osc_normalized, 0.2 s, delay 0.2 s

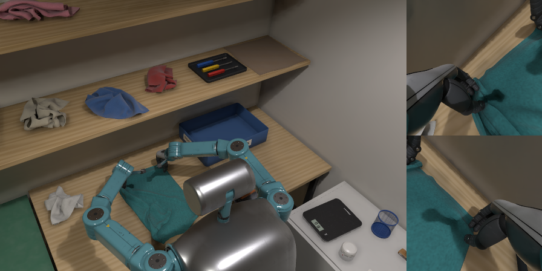R 700 -80 16, 0 0 -100, 100 0 0, 17, tips 16 31 124, 21 63 125, 4 63 125. L 701 134 19, 0 0 -100, -100 1 0, 26, tips 15 -27 124, 21 -68 125, 4 -68 125. Base. Camera -444 472 1311, 63 -43 -65, -53 -84 4

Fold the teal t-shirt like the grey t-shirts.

[0.000, 0.000, 0.000, 0.000, 0.000, 0.000, 0.59, 0.000, 0.000, 0.000, 0.000, 0.000, 0.000, 0.000, 0.000, 0.000, -0.011, -0.009, 0.114, -0.003, 0.000, -0.043, 0.65, 0.004, -0.048, -0.007, 0.000, 0.023, -0.008, -0.001, 0.008, -0.003, 0.000, 0.000, 0.000]
